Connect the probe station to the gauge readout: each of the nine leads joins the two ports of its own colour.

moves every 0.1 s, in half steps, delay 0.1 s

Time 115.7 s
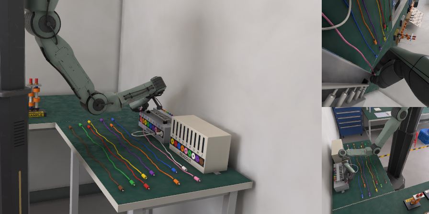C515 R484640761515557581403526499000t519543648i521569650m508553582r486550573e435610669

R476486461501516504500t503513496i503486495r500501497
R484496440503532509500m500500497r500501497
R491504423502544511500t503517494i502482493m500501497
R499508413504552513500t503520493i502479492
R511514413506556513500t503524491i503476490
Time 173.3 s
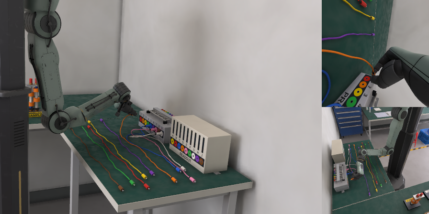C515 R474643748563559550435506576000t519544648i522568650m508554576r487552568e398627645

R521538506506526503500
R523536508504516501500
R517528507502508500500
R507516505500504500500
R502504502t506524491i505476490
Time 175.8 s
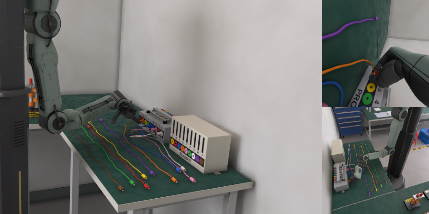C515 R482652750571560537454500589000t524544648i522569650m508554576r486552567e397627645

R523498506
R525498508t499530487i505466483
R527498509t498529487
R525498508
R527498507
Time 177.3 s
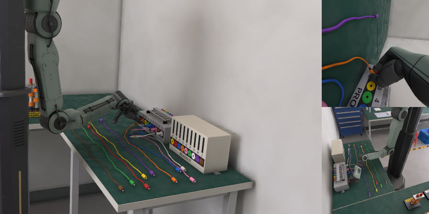C515 R483652751572559537454500589000t526546647i521570650m508554576r486552567e398627645

hold
Rr500499500
Rt499514495
hold
hold
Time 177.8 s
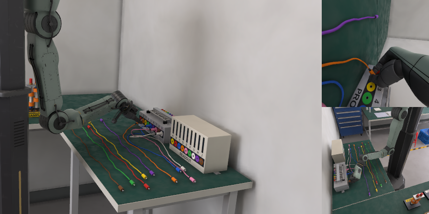C515 R483652751572559537454500589000t524544648i521570651m508555575r486552566e397627645

hold
R496498499t501514495i503484494m500499501r500500501
R483490491
R470484483500498500500
R462482471500486500500
R461482465502472502500
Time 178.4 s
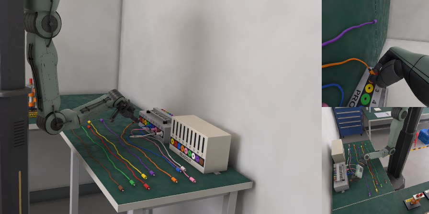C515 R478650749571559538452500588000t525544648i522570650m508554576r486551567e395628643

R468488464504460503500t501518493i503481493
R475492467504452503500t501521492i503478492
R481492470504454503500t502524490i504475490
R484494473502458502500t502527489i505472488
R488504478502466502500t502530487i506469486
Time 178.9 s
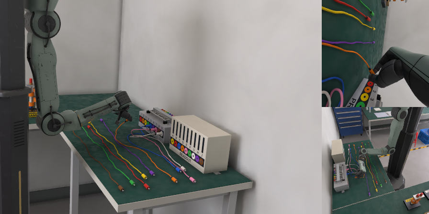C515 R469646740550558564423497563000t526545648i521570651m508554576r486551567e395628641

R491514482499474504500t501531486i506467485
R494528489500480502500t500527488i505469486
R497538493500486502500t501528487
R498542498t500522491i504474490m500500499r500501499
R500540498t499515494i503482493m500501499
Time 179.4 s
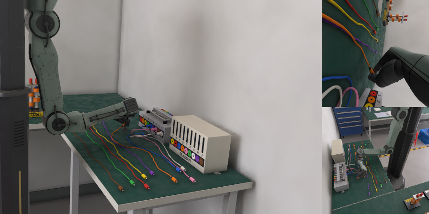C515 R466653737535559573412495546000t528546648i522570651m508554576r486552567e400627643

R498534498t498512496i502484495
R498526500i502484494
R500516500
Rt500515495i503483494m500499501r500499501
Rt502518493i503479492
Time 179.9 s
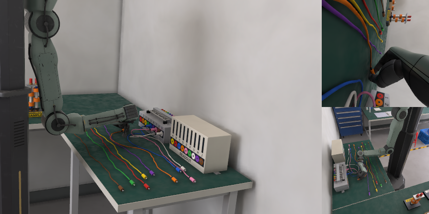C515 R466660737535558573412495547000t525545648i521571651m508555575r486552566e400627642

Rt503521491i504475490
Rt504524490i505472489
Rt504527488i506469486
Rt504530486i507466484
Rt503526489i505471487
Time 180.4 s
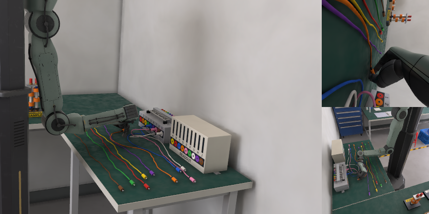C515 R466660737535558573412495547000t525546647i521571651m508554576r486551567e400627642

Rt501511496i502487496
R500502500t500499500i500501500
R500500500
R500498500t500499500
R500488500t500499500i500499499
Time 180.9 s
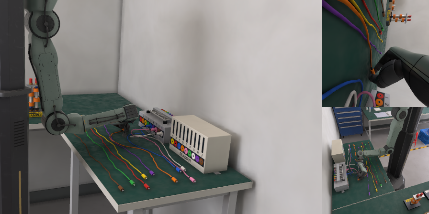C515 R466660737535559573412495547000t525545647i521573651m508554576r486551567e400627642

R500476500t500497500i500501499
R500468500t499493500i500506499m500500502r500499502
R500470500t496487501i499510499m500499506r500499506
R500480500t496489501i499508500m500497507r500499506
Rt496494501i499503500m500499508r501499507
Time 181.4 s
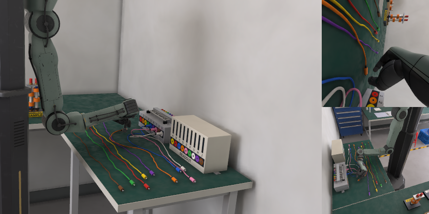C515 R466653737535559573412495547013t523534648i521581650m508553580r486550571e400627643

Rm500501505r501499506
Rm500501505r500499505
Rt499503500m499500505r500499503
R498500502502504498500t499506500i500496500
R492502501502512498500i500495500
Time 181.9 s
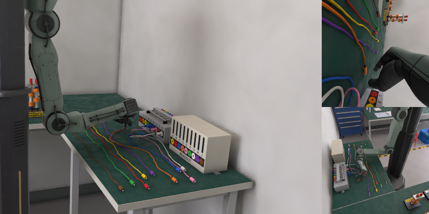C515 R466653737536559573412495547016t520532649i520582650m508552589r487549579e400627643

R486502500505520497500t500504500
R484502499505524497500t500501500i500499500
R484502497505524497500t501506499i501494499m500501499r500500499
R486502498505522497500t500501500i500498500m500501500r500500501
R490502500505516497500t500504499i500496499r499500500
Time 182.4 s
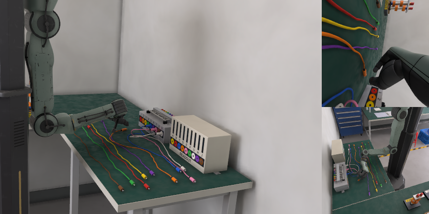C515 R463653737551555566423495563005t520539648i521575650m508552589r487548579e389628637

R494500501505510497500t500498500i500500501r500500501
R496500499502506498500
hold
hold
R500516500
